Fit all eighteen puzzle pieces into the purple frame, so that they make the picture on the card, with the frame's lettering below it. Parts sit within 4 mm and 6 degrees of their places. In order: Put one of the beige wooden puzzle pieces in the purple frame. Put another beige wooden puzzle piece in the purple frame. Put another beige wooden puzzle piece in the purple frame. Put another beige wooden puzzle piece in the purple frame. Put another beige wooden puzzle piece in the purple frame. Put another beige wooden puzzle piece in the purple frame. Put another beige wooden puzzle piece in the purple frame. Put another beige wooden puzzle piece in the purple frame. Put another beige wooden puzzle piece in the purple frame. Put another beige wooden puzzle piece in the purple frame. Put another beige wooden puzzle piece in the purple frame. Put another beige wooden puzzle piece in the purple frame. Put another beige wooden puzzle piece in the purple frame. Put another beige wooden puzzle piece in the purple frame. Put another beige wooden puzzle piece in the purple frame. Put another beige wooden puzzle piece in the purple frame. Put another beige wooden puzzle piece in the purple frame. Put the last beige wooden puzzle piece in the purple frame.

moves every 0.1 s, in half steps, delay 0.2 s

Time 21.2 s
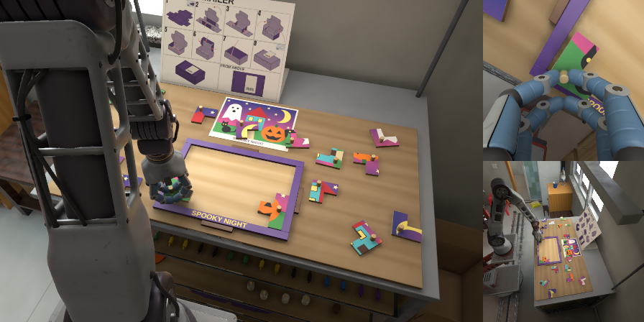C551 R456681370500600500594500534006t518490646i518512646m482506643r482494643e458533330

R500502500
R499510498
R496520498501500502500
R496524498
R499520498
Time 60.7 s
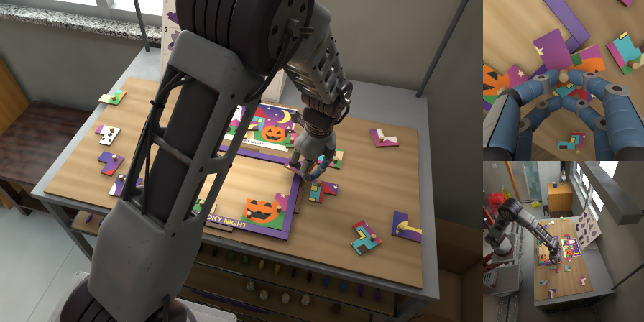C551 R535677383500600500592500539007t519489646i518512646m482504644r482492645e498543333

R391502466501606502500
R402508473500598500500
R418512480500584500500
R440514487501562502500
R460516489500542503500
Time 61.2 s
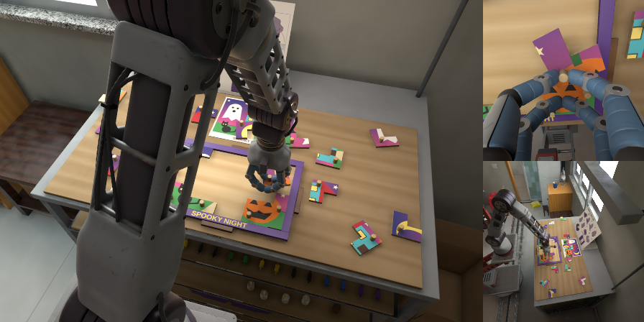C551 R510679375501600500590499456007t519489646i518512646m482504644r482492645e486537330

R478514495498524501500
hold
hold
hold
hold
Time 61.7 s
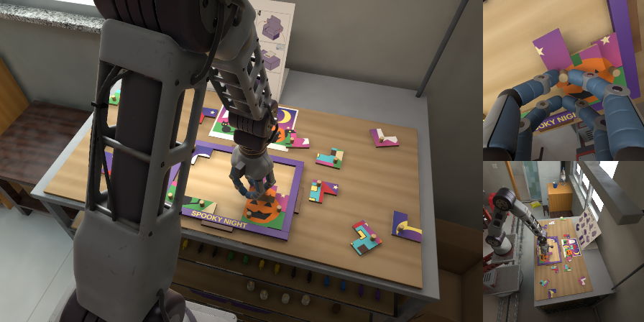C551 R505681374500600500579500439007t519489646i518512646m482504644r482492645e484537331

R498512501503502500500
R496522501504502502500
R496526501504502502500
R497520500
R499516498
R499512498
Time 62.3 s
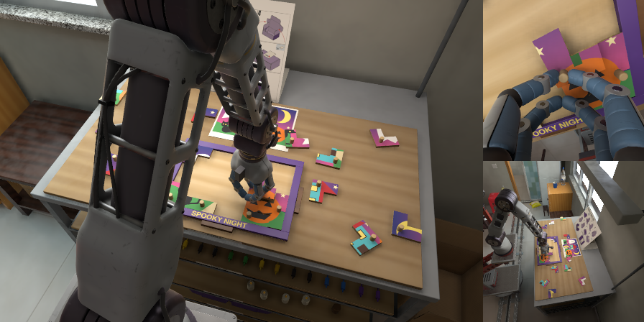C551 R504685374499600502578502438007t519489646i518512646m482504644r482492645e485539334

R499510496
R498508491
R499506493
R499506498
hold
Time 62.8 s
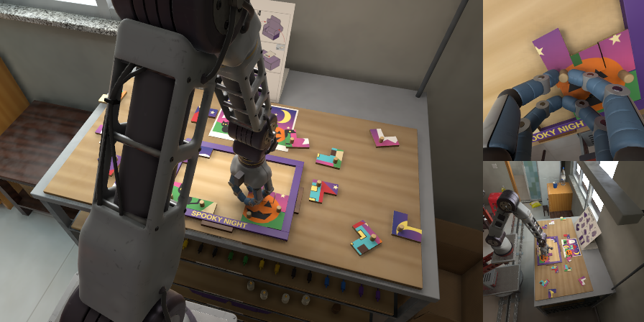C551 R504688373499600502578502438007t519489646i518512646m482504644r482492645e486540335

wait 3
Rt500504498i500494498m500496498r500504498
Rt500499500i500499500m500499500r500501500
Ri500501500m500501500r500499500
hold
Rt500499500i500501500m500501500r500499500
Ri500501500m500501500r500499500
Rt500495500i500505500m500505500r500495500
Rt500492500i500508500m500513501r500490501
Rt500490500i500510500m500516501r500487501
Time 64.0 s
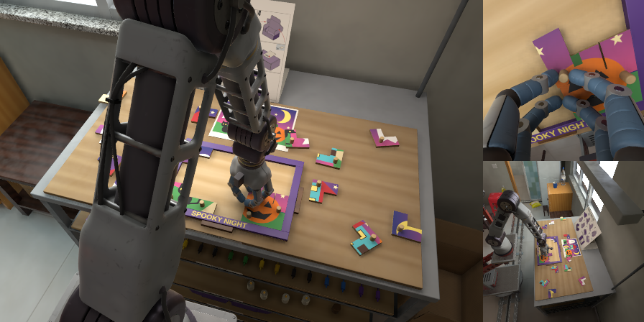C551 R504688373499600502578502438011t519487647i518514647m482506645r482490645e486540336

Ri500507500m500514501r500490501
Ri500503500m500508501
Rm500504501
hold
Rr500499500
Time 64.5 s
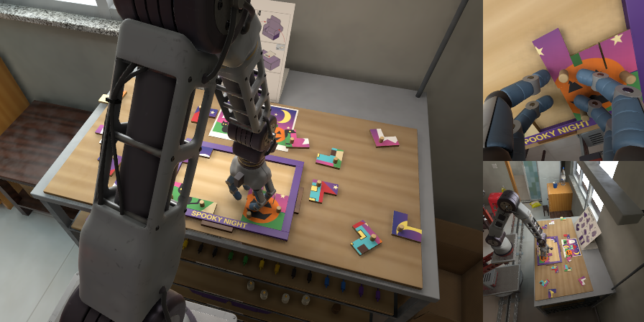C551 R504688373499600502578502438031t519476647i518524647m482523646r482477646e486540336

R500496500
R500488500m500501500
R500476500
R500468500
R508464504
R518464509
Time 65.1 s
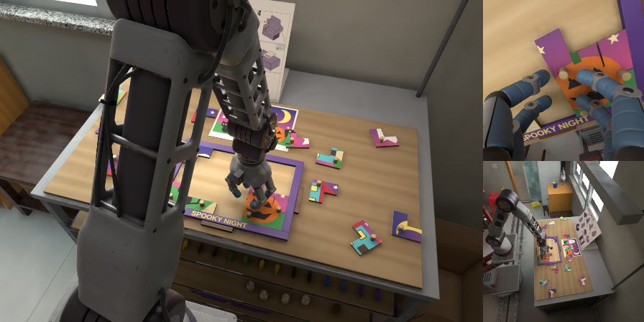C551 R504684373499600502578502438031t519476647i518524647m482524647r482476646e485538333

R539470519
R562478531
R590490545
R607496554500498500500
R617500559499498498500
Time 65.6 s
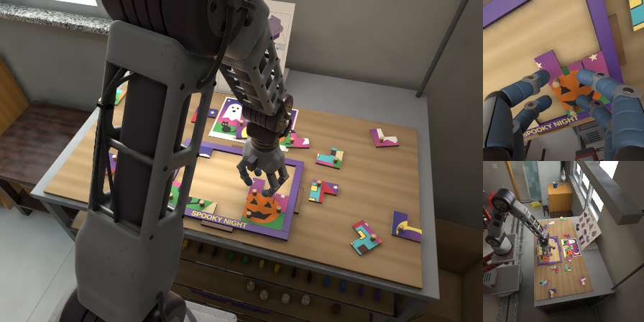C551 R515678379499600502578502438031t519476647i518524647m482524647r482476646e488538331

R620500559499498498500
R620500559499498498500
R620500559
R618500560
R620500559500498497500
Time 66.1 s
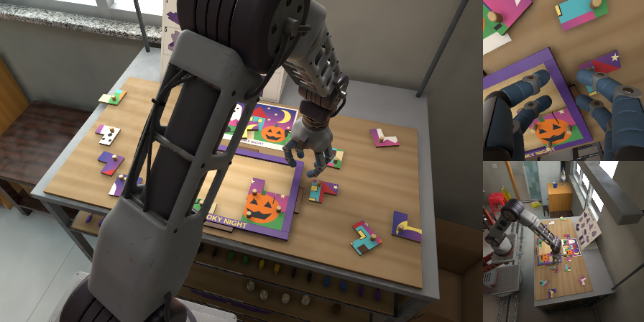C551 R545677394499600501580501439031t519476647i518524647m482524647r482476646e504550339

R620502559
R620502559499498498500
R618502560500498500500
R619506562
R609510555502498499500
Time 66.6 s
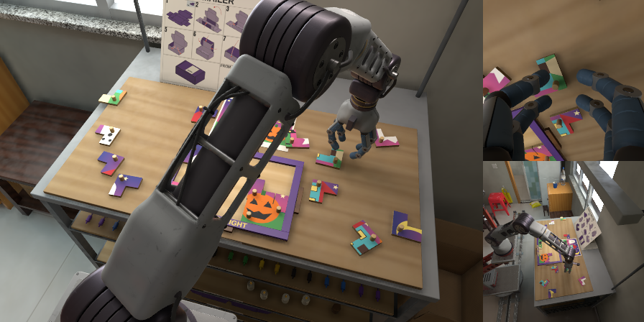C551 R574678409499600500581501441031t519476647i518524647m482524647r482476646e519569348

R594514547500498497500
R568514535
R546520524
R524516514
hold
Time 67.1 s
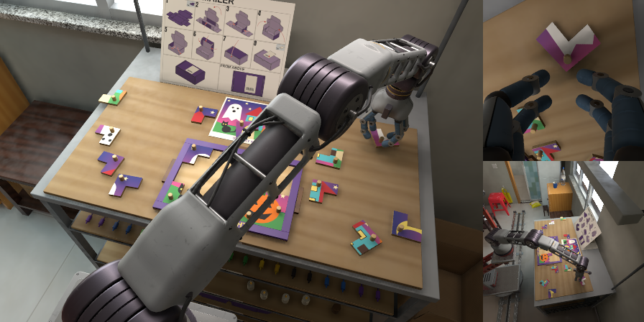C551 R595681419499600500581500442031t519476647i518524647m482524647r482476646e531594354

R501500502
hold
hold
R500512500t500504500i500496500m500497500r500503500
R500524500t500505500i500495500m500495500r500504500
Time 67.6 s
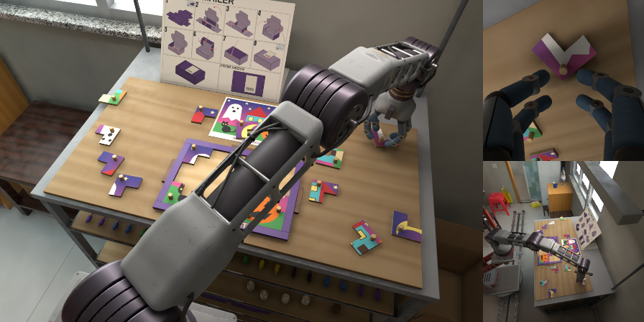C551 R596682420500600500581500442031t519476647i518524647m482524647r482476646e532597355

R500532500t500505500i500495500r500504500
R500528500500498500500t500505500i500495500m500495500r500504500
R499520498t500505500i500495500m500495500r500504500
R500512500t500505500i500495500m500495500r500504500
R500506500t500505500i500495500m500495500r500504500
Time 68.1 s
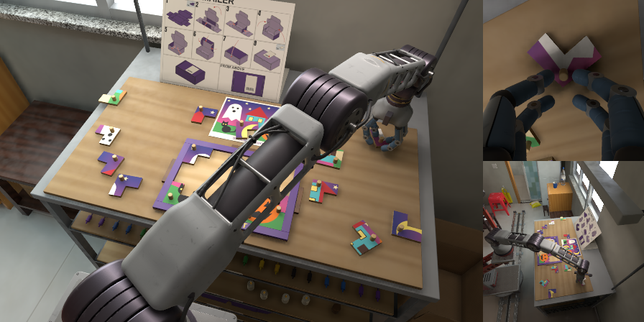C551 R596688420500600500582500442017t519484647i518517647m482518647r482481646e532600355

Rt500505500i500495500m500495500r500504500
Ri500495500m500495500r500504500
Rt499500500i500499500r500504500
Rt500501499i500498499m500499500r500502500
Rt500505498i500493497m500495498r500504498
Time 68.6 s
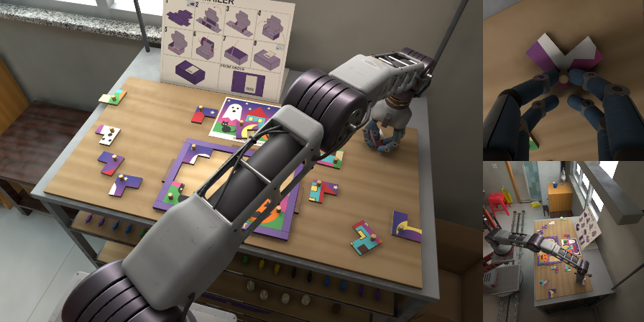C551 R596689420500600500582500442009t519488647i518513647m482511647r482487646e532600355

Rt500509496i500488495m500491496r500508496
Rt500511496i500485494m500488495r500511495
Rm500491496
R500492500
R500478500
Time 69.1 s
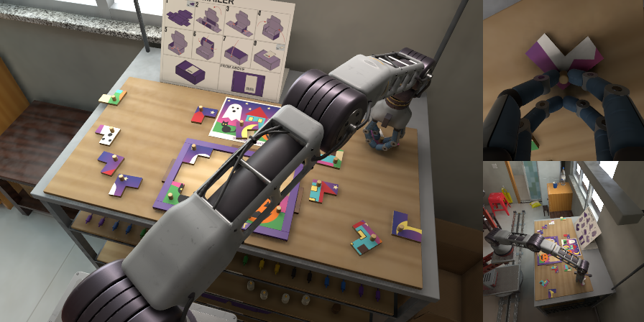C551 R596689420500600500582500442006t518490647i518512647m482505644r482493644e532600355

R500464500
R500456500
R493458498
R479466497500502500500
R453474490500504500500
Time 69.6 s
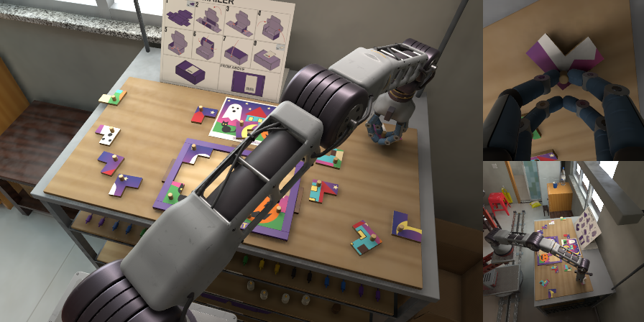C551 R596681419500600500582500442006t518490647i518512647m482505644r482493644e531595354

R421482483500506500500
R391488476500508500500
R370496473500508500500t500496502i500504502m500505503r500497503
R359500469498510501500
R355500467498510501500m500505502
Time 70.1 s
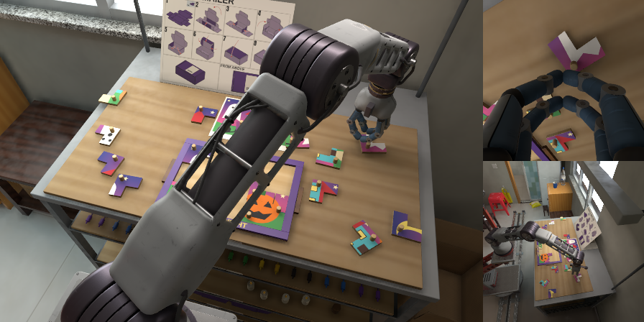C551 R575677415501600501579500438000t518494645i518506645m482505645r482492644e519573351

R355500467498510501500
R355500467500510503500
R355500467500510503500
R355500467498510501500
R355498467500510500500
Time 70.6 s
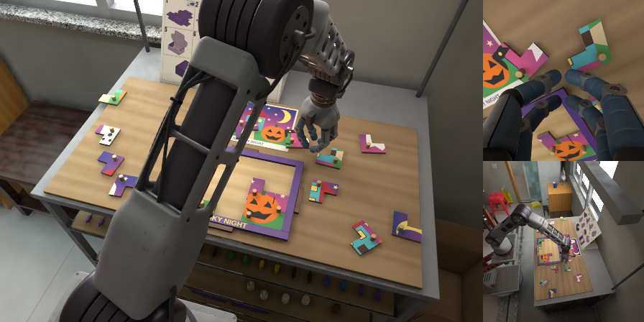C551 R539677407500600501573500431003t518490647i518510646m482510647r482490647e500553346

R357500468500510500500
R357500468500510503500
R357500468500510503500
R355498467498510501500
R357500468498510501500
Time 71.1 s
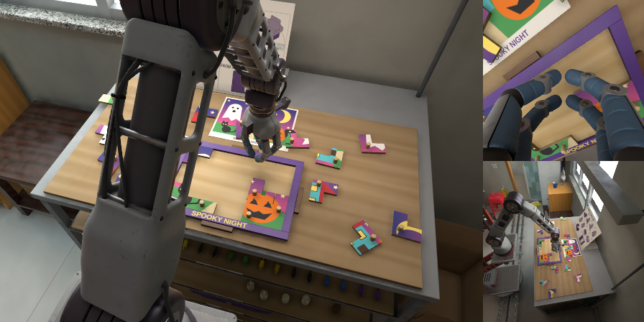C551 R503677399500600501566500425003t519490647i518510646m482510647r482490647e482543341

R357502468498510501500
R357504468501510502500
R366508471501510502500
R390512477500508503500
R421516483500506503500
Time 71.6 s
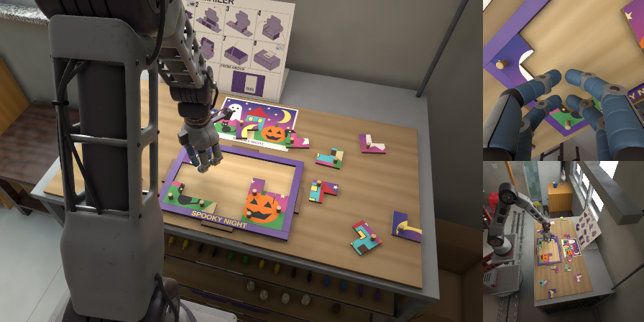C551 R468678391501600501560500420003t518490647i518510646m482510647r482490647e464537337

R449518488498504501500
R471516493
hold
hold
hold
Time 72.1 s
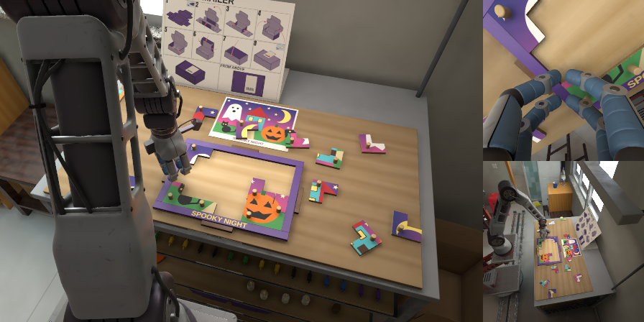C551 R455681388500600500557500418003t518490647i518510646m482510647r482490647e457538339

R515488503t500496500i500503500m500503500r500497500
R534480506500498500500t500493500i500507500m500507500r500494500
R567478512501494502500t500490500i500510500m500510500r500491500
R595486517500492500500t500489500i500512500m500511500r500489500
R626492523500490500500r500491500
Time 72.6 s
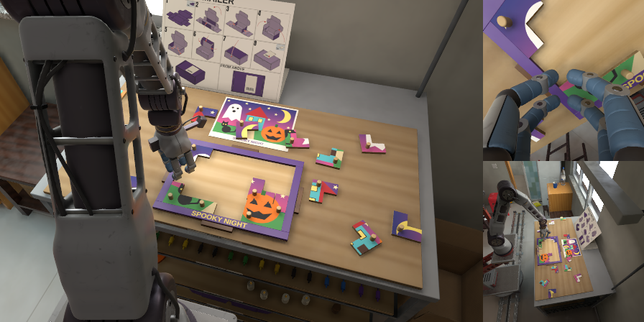C551 R462679389500600500559500419015t518484647i518515646m482515646r482485647e461537337

R640498527502490499500m500505500
R648502528500488500500
R648502528499488498500
R650500526499488498500
R648500525500488497500
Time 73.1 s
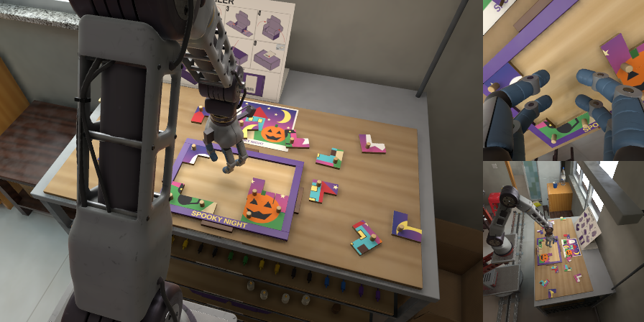C551 R496678396499600500566501425031t518476647i518524646m482523647r482476647e478541340

R650500526500488497500
R648500528500488497500
R648500528502488499500
R648502528502488499500
R648502528502488499500
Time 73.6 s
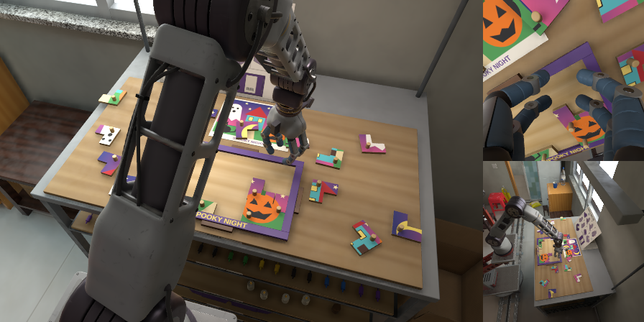C551 R533677402499600500573500432031t518476647i518524646m482524647r482476647e497550344

R648502528499490498500
R648504528499490498500
R645508527502488499500
R626512523502490499500
R601514518502492499500
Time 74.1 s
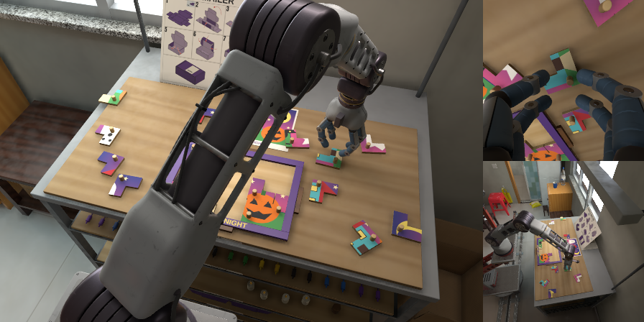C551 R569678409499600500580500440031t518476647i518524646m482524647r482476647e517567348

R568518513
R543518508500496497500
R518514506
hold
hold
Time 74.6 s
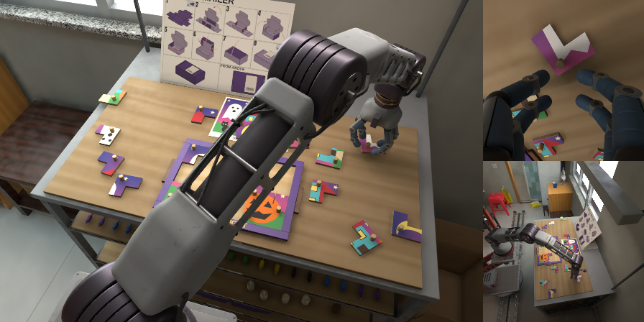C551 R586682412500600500583500444031t518476647i518524646m482524647r482476647e526580351

hold
R499512506500506500500t500504500i500497500m500497500r500504500
R496522511500510500500t500506500i500495500m500495500r500505500
R496530511500510500500r500505500
R496526508500506500500t500506500i500495500m500495500r500505500
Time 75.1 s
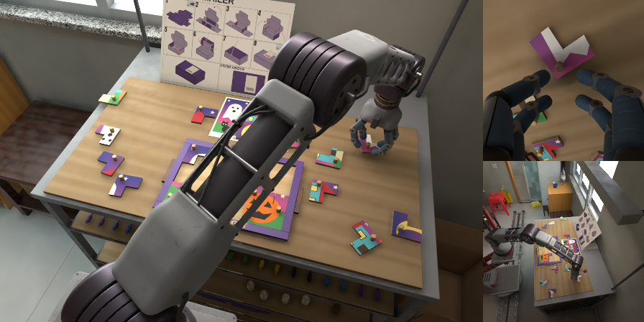C551 R586684413500600500581500441026t518479647i518522646m482522647r482478647e526582352

R500522503t500506500i500495500m500495500r500505500
R498514501t500506500m500495500r500505500
R500506500t500505500i500495500m500495500r500505500
Ri500495500m500495500r500505500
Rt500502500i500495500m500495500r500505500
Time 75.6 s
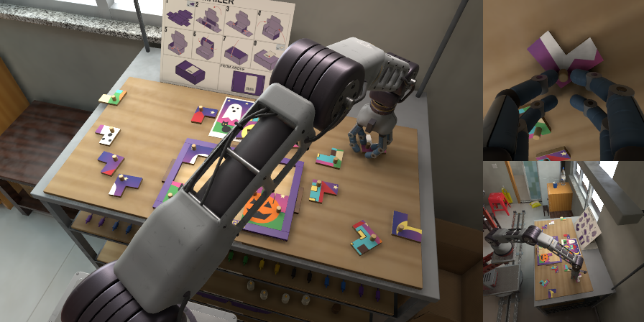C551 R585689414500600500579500439011t518488647i518515646m482515647r482485647e527585353

Rt500503499i500498499m500498499r500503499
Rt500506497i500494497m500494497r500506497
Rt500510496i500489495m500490495r500510495
Rt500509496i500488495
Ri500487495m500493497r500507497
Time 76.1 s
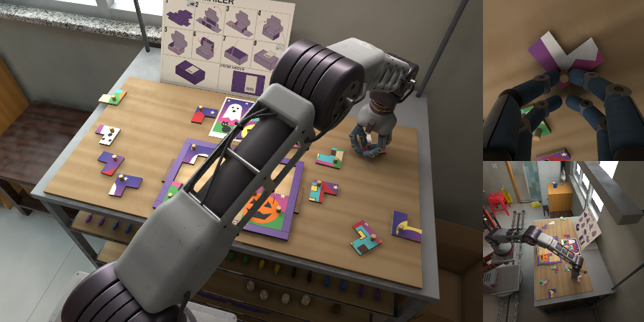C551 R585689414500600500579500439007t518490646i518514646m482507644r482493644e527585353

Rt500509496i500486495m500493497r500507497
R500494500
R500480500
R500466500
R500456500
R493458498
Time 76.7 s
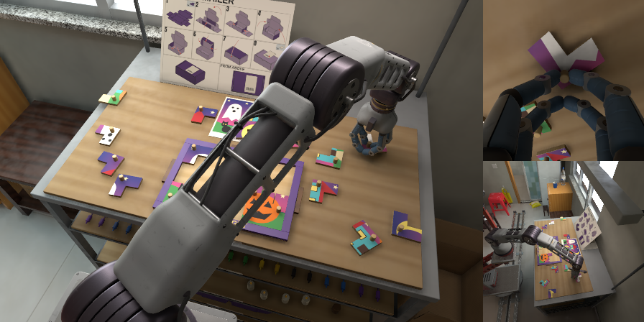C551 R585686414500600500579500439007t518490646i518513646m482506644r482494644e526583352

R481464495500502500500
R457474492
R429482486500504500500
R401490481500506500500
R381496476501506502500
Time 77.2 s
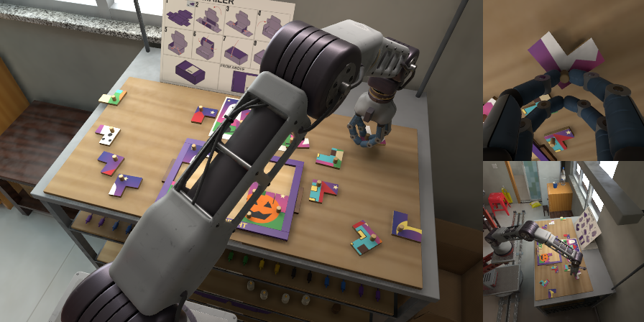C551 R577678413500600500578500437007t518490646i518513646m482506644r482494644e521573350

R369498474501506502500
R366498474498506501500
R366500474498506501500
R368500472498506501500
R368498472500506500500
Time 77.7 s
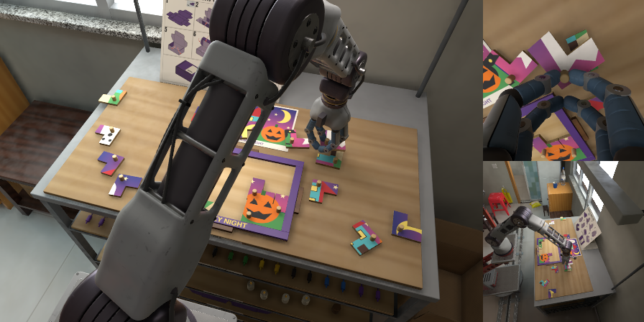C551 R546677406500600500575500433007t518490646i518513646m482506644r482494644e504555346

R367498475500506500500
R367500475500508503500
R367500475500508503500
R366500474498506501500
R366500474500506500500
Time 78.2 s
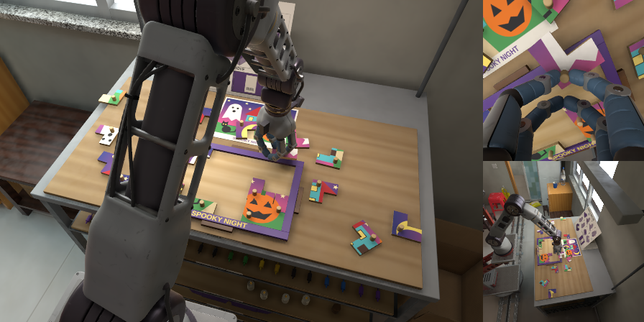C551 R513677400500600500570500429006t518490646i518513646m482506644r482494644e487544342

R368500472501506502500
R369500474501506502500
R369500474498506501500
R367504475498506501500
R379508476500506503500
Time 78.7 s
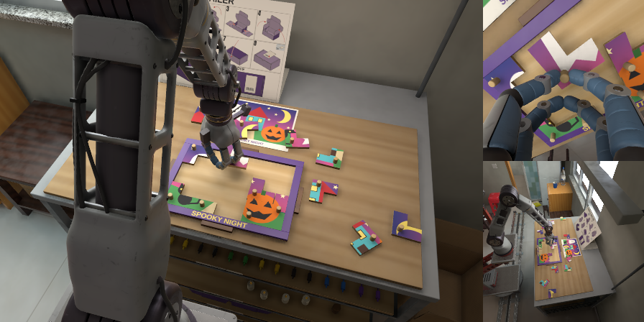C551 R480677393501600500566500425006t518490646i518513646m482506644r482494644e470538338

R398512481500506503500
R426514486
R451516491500502500500
R474514493
hold
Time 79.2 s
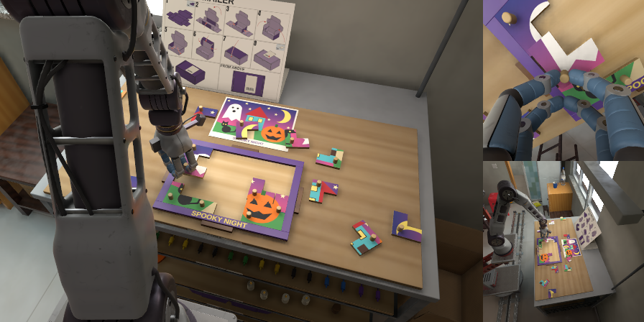C551 R457680388500600500563500423006t518490646i518513646m482506644r482494644e458538338

hold
R501500502
hold
R500502500
R497508500496500501500
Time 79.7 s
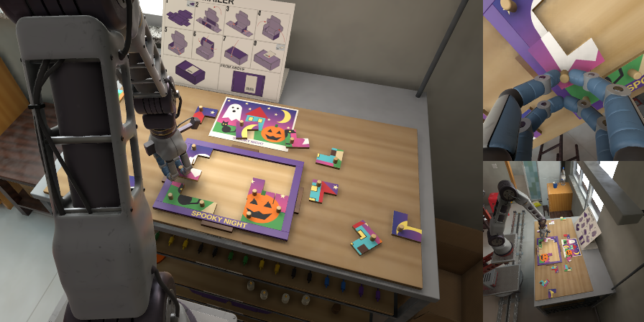C551 R455681388500600500563500423006t518490646i518513646m482506644r482494644e457538339

R494516499492500499500
R496520501492500499500
R497518500
R500514500
R498510501
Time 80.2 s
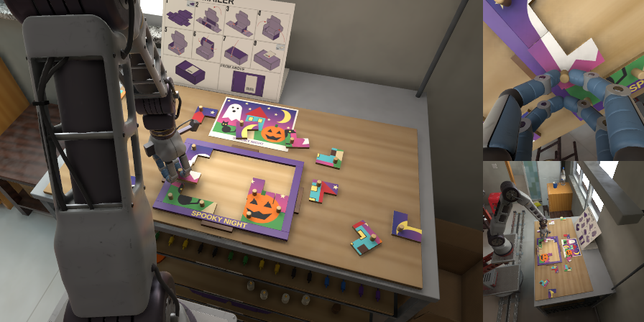C551 R455685388500600495563496423006t518490646i518513646m482506644r482494644e457541343

R500508503
R501506504502500499500
R501508502506500498500
R499512498510500497500
R496510498
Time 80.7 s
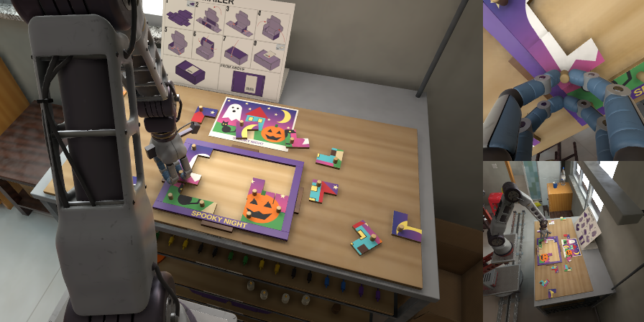C551 R455687388501600497563497423006t518490646i518513646m482506644r482494644e457542344

R494504499
R497500500
R499500498
hold
hold
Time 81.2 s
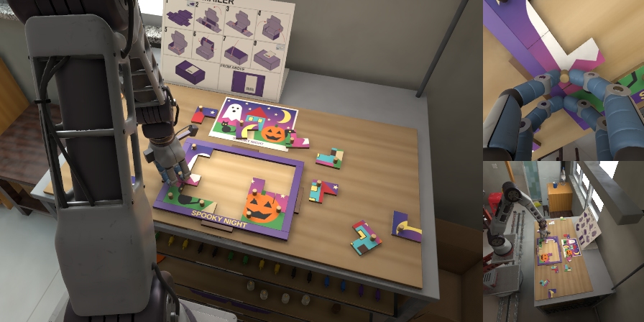C551 R454688388502600500563499423007t519490646i518513646m482506644r482494644e456542344

hold
R500502500t500506498i500489496m500495498r500505498
Rt500502499i500496498m500498499r500502499
Rt500499500i500501500m500501500r500499500
hold
Rt500499500i500501500m500501500r500499500
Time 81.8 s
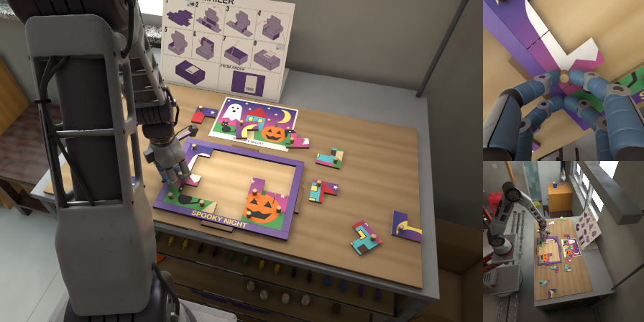C551 R454688388502600500563499423010t519489647i518515647m482507644r482493644e456542344

Rt500499500i500501500m500501500r500499500
Rt500497500i500503500m500503500r500497500
Rt500493500i500506500m500508501r500492501
Rt500490500i500509500m500513502r500487502
Rt500491500i500508500m500512502r500487502
Rt500494500i500504500m500509501
Rm500505501
hold
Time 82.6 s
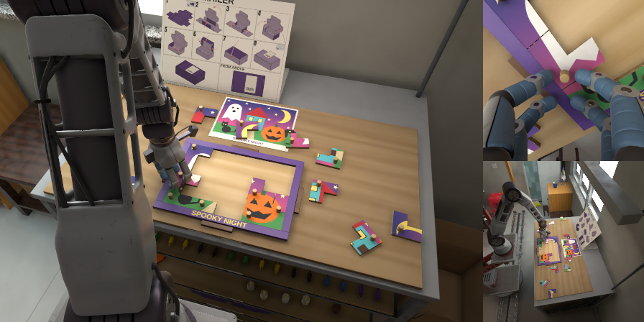C551 R454688388502600500563499423029t519478647i518524647m482520646r482480646e456542345

Rr500498500
Rm500501500r500499500
R500492500
R500482500
R500470500
R498466501
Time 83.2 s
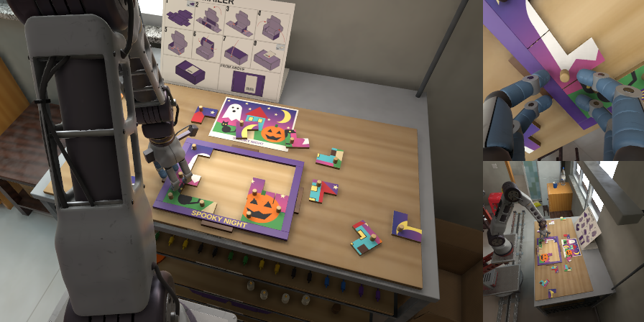C551 R454687388502600500563499423032t519476647i518524647m482524647r482476646e456541343

R491464510
R479466525
R461474550
R442482574
R424494597
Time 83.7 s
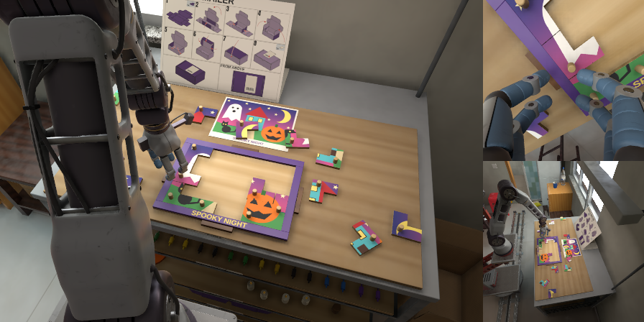C551 R450678393502600500563499423032t519476647i518524647m482524647r482476646e454538339

R413496609
R409500615501500502500
R409500615
R409502615
R409502615500500503500
